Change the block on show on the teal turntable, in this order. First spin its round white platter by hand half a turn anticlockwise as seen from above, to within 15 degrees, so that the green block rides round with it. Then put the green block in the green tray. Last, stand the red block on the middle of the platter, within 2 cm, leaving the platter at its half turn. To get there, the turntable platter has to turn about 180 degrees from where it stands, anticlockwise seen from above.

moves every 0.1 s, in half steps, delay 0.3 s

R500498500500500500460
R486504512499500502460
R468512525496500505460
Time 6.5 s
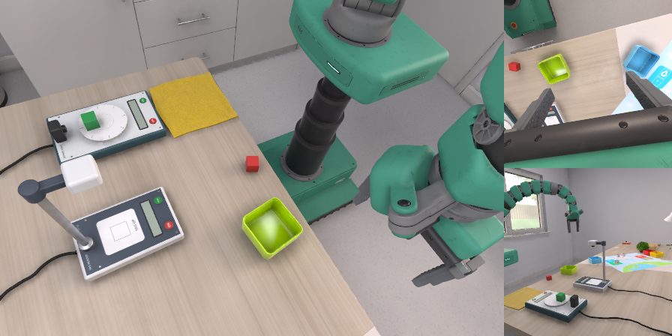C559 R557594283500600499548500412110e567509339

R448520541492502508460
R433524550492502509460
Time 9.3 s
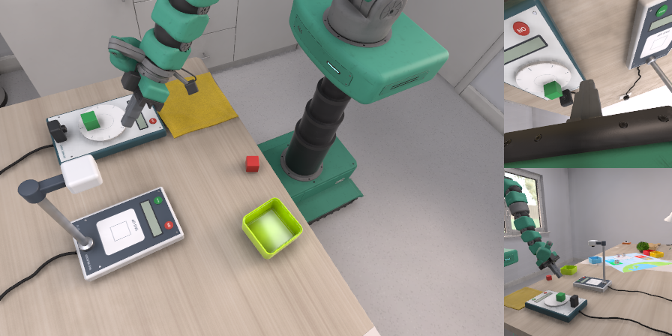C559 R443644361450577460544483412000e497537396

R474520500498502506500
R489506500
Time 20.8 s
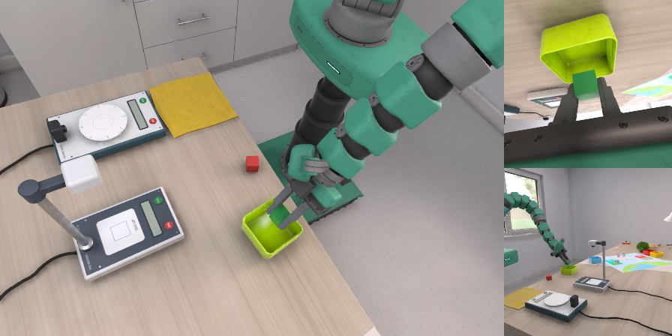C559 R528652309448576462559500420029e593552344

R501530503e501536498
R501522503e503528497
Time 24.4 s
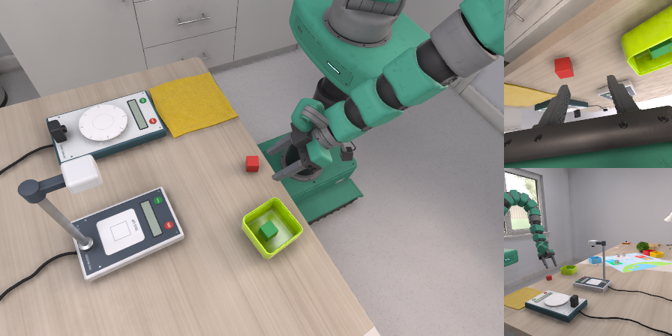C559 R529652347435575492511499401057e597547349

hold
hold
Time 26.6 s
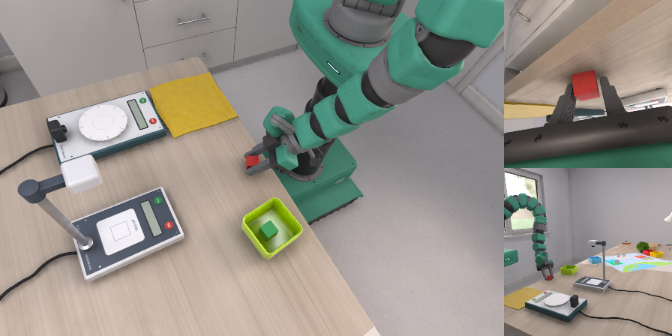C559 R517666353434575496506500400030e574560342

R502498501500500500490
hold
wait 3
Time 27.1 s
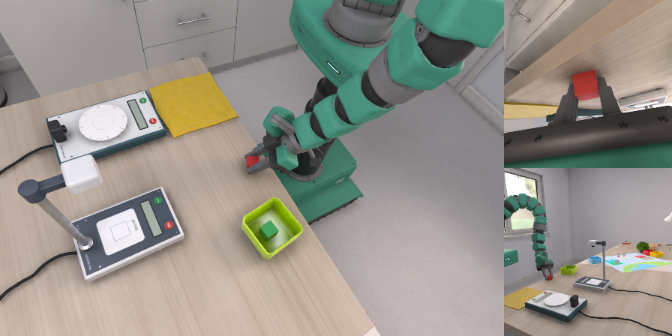C559 R517666353434575496506500400029e574560342

hold
R500470500
R497442501
R495436502500498500500
R490448502
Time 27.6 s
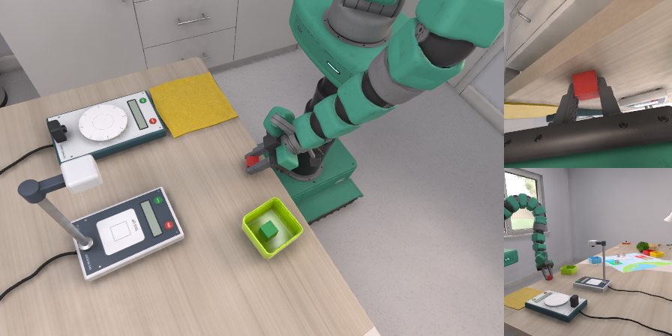C559 R517666353434575496506500400029e575557343

R488454503e481452524
R490464502e470460520
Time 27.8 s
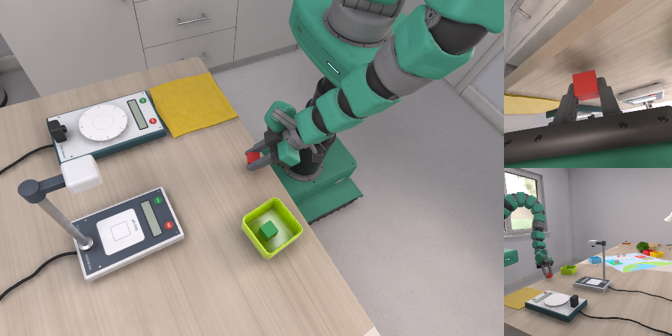C559 R517658353434575495507499400029e577550346

R495482502502500501500e488484508
hold
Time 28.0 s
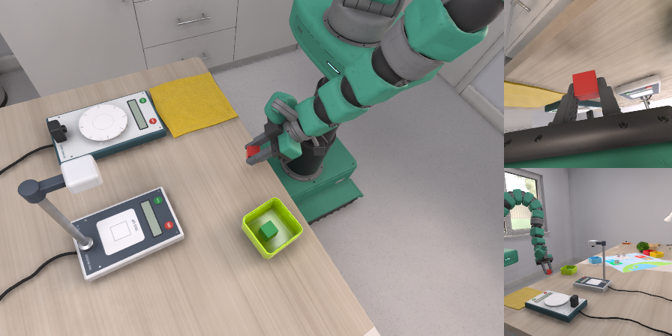C559 R516653353435575495508499400029e576545349

hold
hold
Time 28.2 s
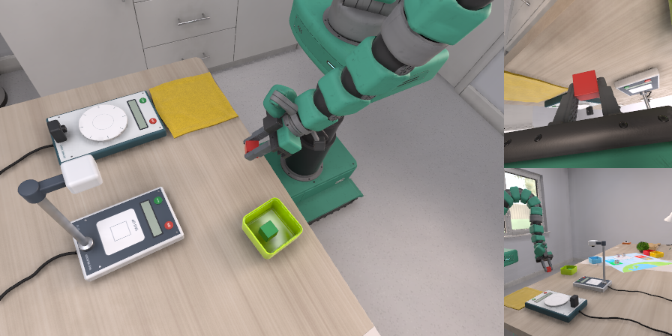C559 R515650353434575495507500400029e574543350

R477494508
R450492516
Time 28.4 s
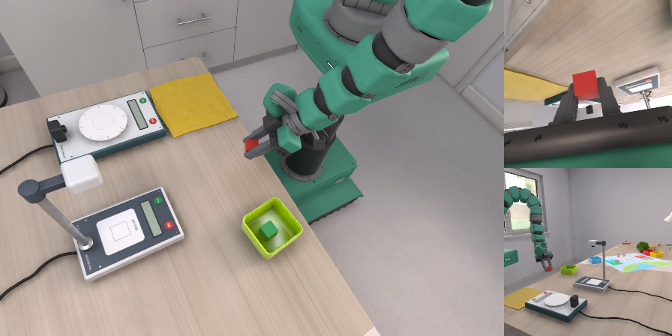C559 R515650353434575495507500400029e574543350

R427490519
R415486520499498502500
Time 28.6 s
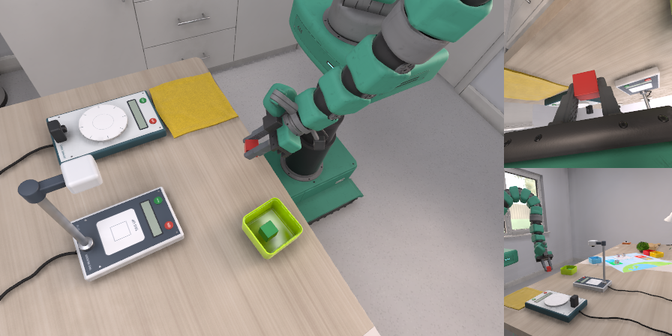C559 R514650353434575495508500400029e572542350

R407484526
R407484526
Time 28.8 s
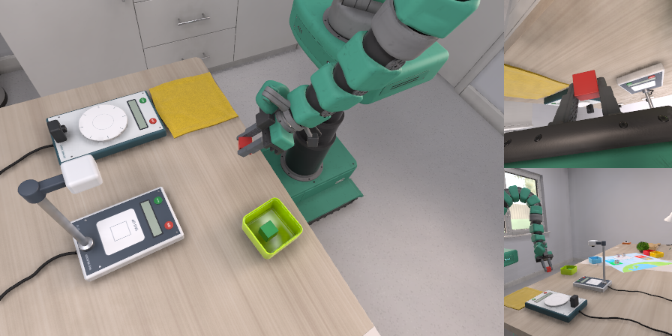C559 R507649355435575495507501400029e564541352

R409484524
R407484526
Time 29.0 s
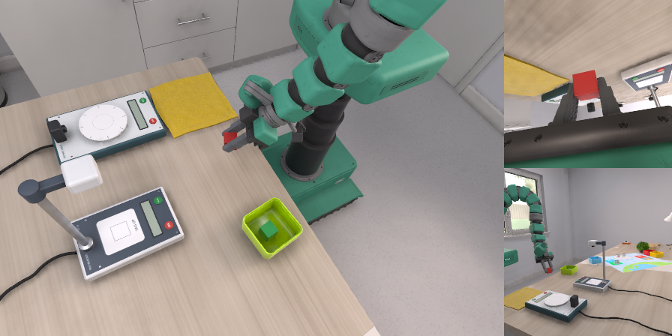C559 R497648358434575495508500400029e553540356

R403482524497498501500
R406482523
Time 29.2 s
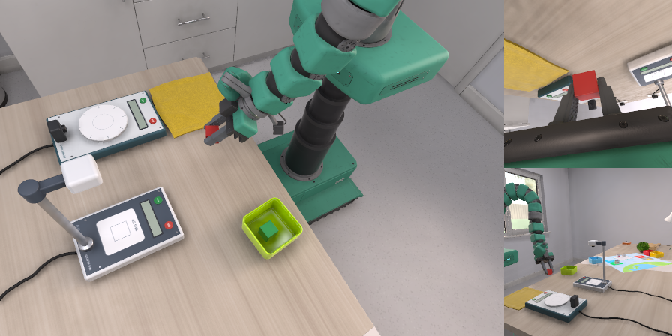C559 R487647361434575495508501400029e544539359

R407484526
R407484524
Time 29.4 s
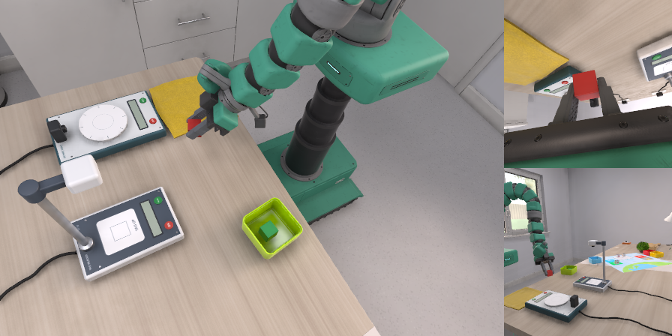C559 R476646363434575495508501400029e534538364

R404486522
R407492524
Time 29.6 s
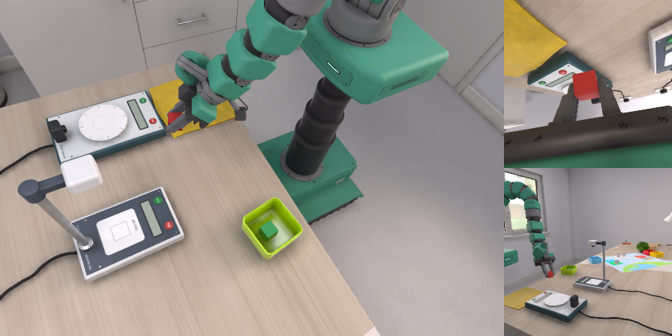C559 R466644366435575494509500400029e526537369

R409500520
R414508518
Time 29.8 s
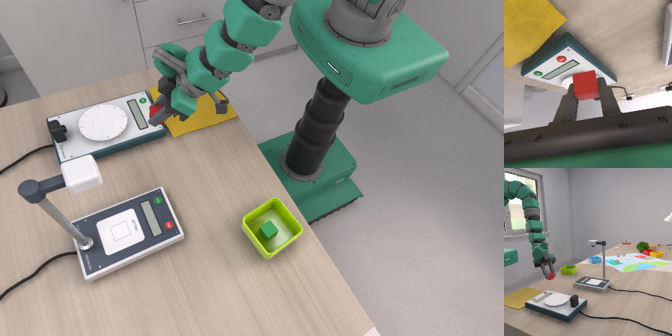C559 R455643369435575494509500400029e518537373

R434510511497498501500
R459510509
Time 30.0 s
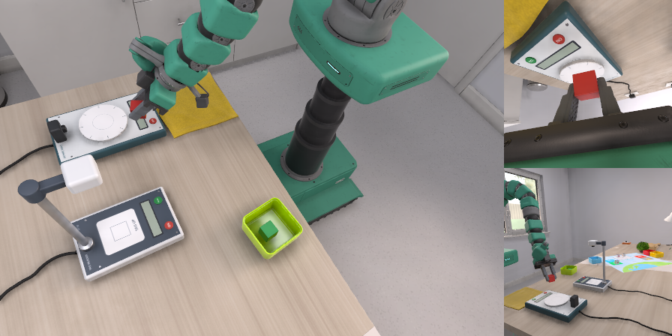C559 R445643371435576495509500400029e511539376

R480506502
R494500498
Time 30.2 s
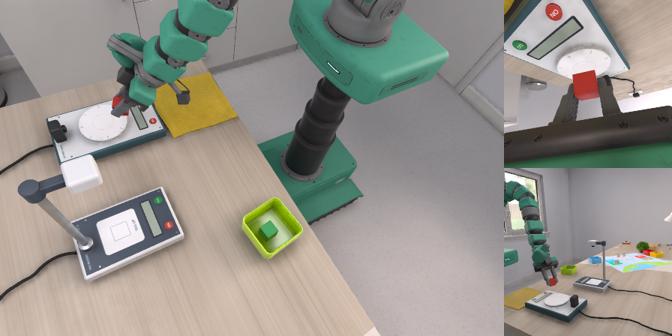C559 R435644373435576495509500400029e505541379

hold
hold
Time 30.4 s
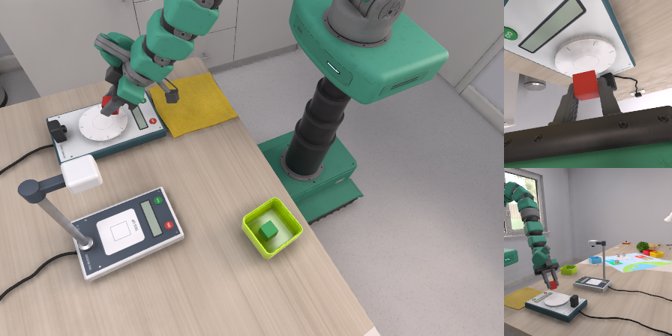C559 R432646374435576494509500400029e502543380

R488510497
R474522495
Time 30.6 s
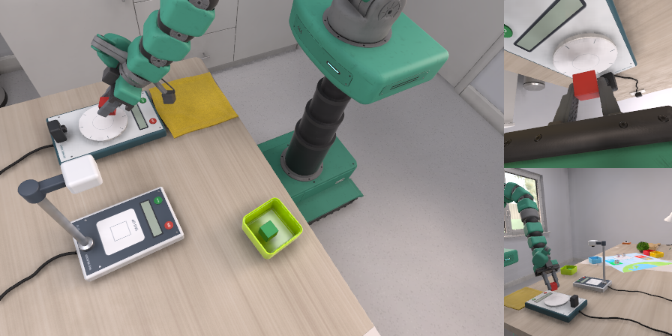C559 R431646374434575493509500400029e502543380

R470530498
R477528499
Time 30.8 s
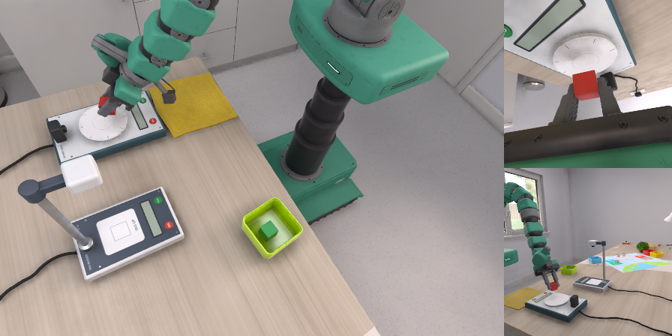C559 R431646374434575493509499400029e502544380

R487524499
R496520500
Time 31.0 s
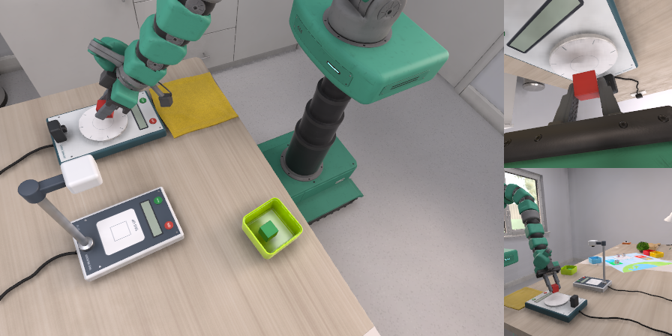C559 R428650373435576494509500400029e499548379

R500510500
R500502500500500500528
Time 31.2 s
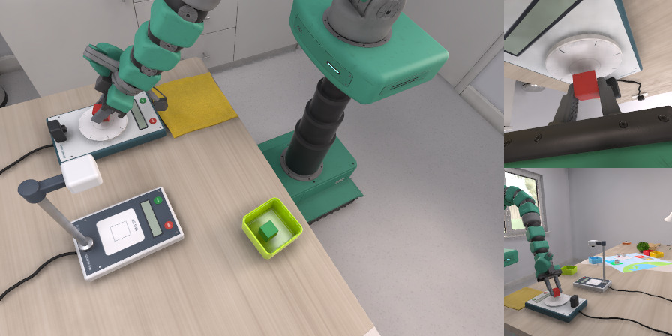C559 R425653373435576494509500400029e497551380

R502500501
hold
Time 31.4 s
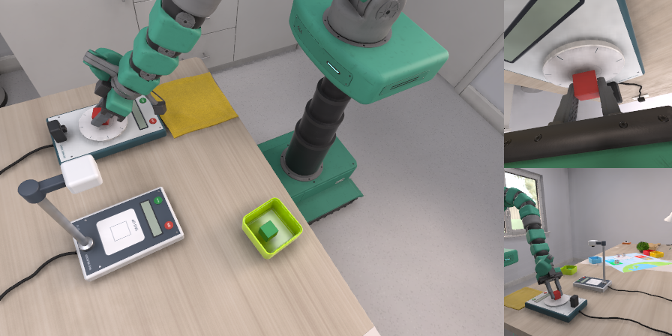C559 R425656373435575493509500400029e496552380

hold
hold
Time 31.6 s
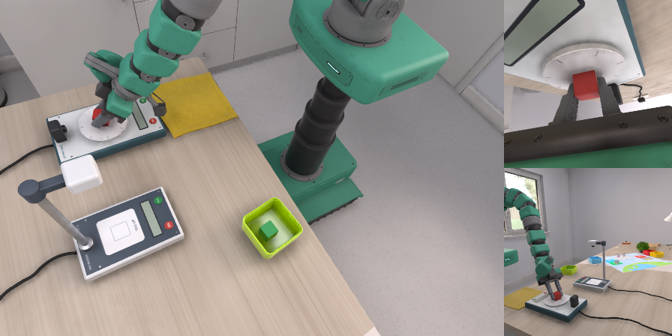C559 R425656373435575493510500400029e496553379

hold
hold
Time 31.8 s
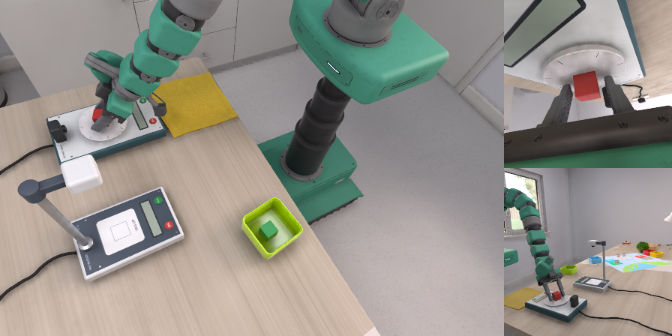C559 R425656373435575493509500400057e496553380

hold
R514472502
R532446503
R551426502
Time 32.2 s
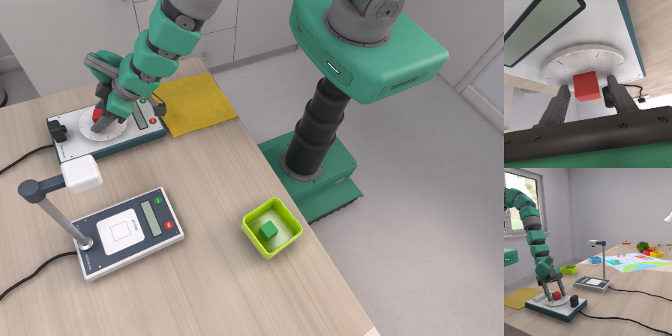C559 R425656373435575493509500400057e496553380

R560424506
R567420507
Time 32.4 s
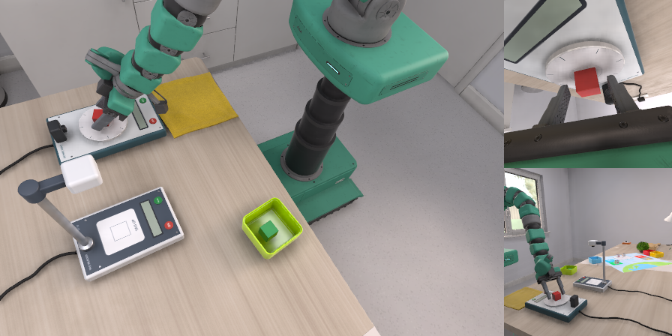C559 R429650373434575493510499400057e499547380

R567426507
R554440506
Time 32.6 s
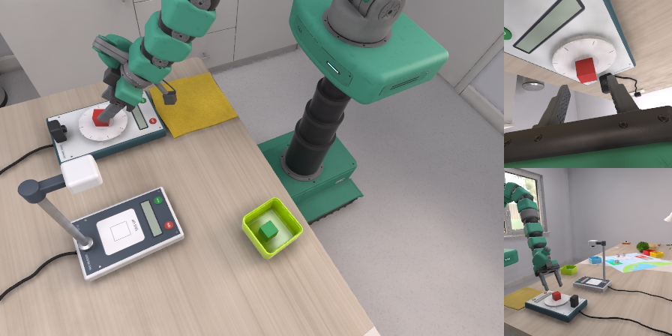C559 R435642374434575493510499400057e505538381

R535460504
R520482504
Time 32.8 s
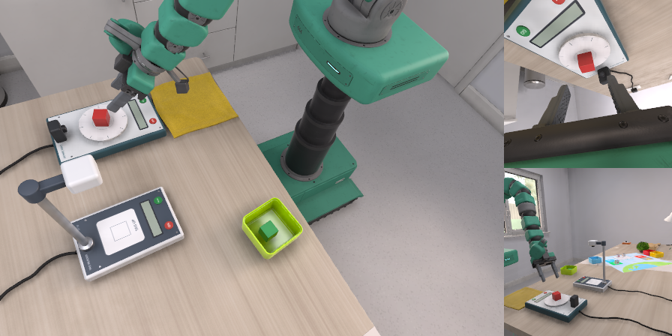C559 R443634374434575492510499401057e513530382

hold
hold
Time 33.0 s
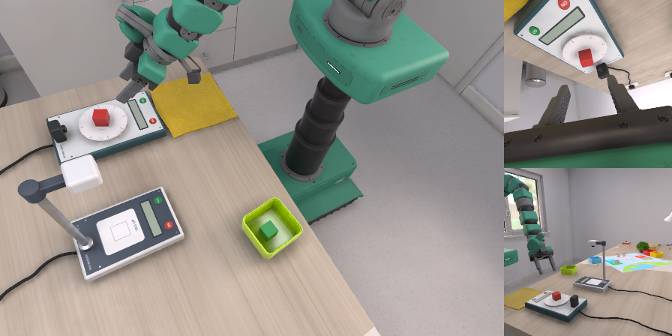C559 R447629375434575493510499400057e518526382

hold
hold
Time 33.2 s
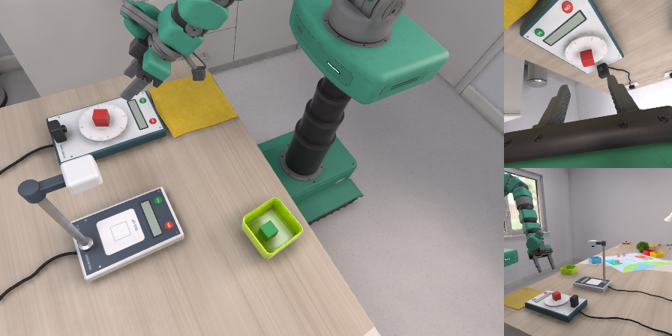C559 R448629375435575493510499400057e519526381

R500496500
hold
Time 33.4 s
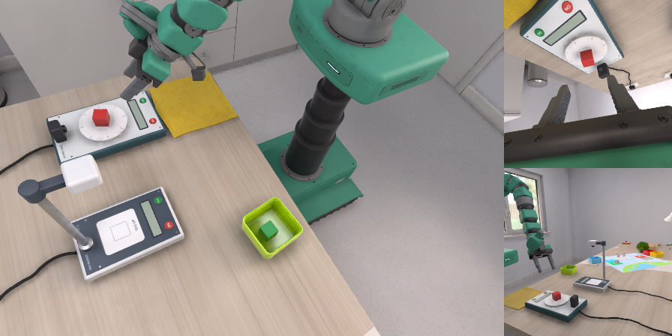C559 R448629375435575493509500400057e519526381

hold
hold
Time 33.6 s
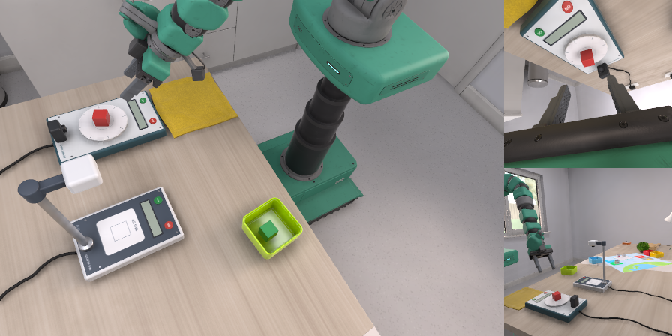C559 R448629375435575493509500400057e519526381

hold
hold
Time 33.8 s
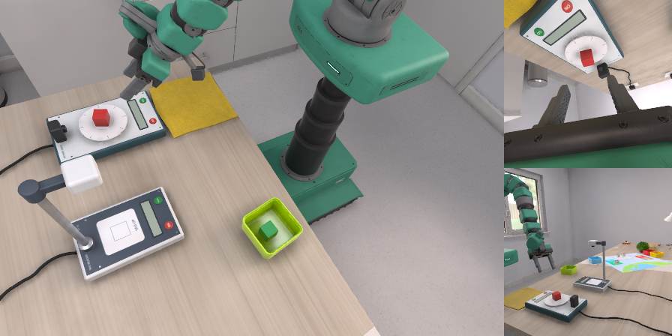C559 R448628375435575493509500400057e519526381

hold
hold
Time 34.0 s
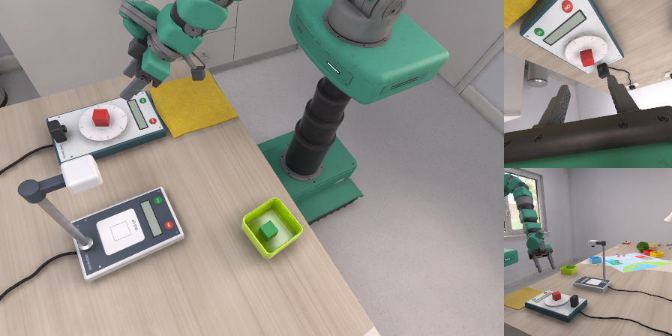C559 R448628375435575493509500400057e519526381

done
